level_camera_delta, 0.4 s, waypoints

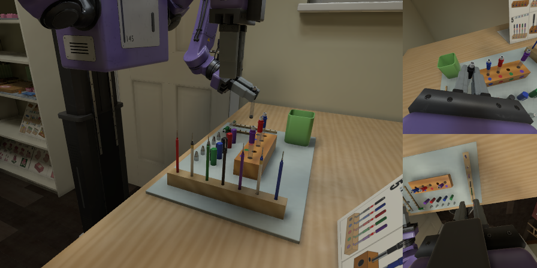R 53 61 455, 0 100 0, -42 0 -91, 20. L 155 168 741, 78 41 -46, -61 34 -72, 14. Base. Camera 333, 1 37 93, 100 -2 0

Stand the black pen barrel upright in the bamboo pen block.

R500500500 L525512469456505508486 B500500500
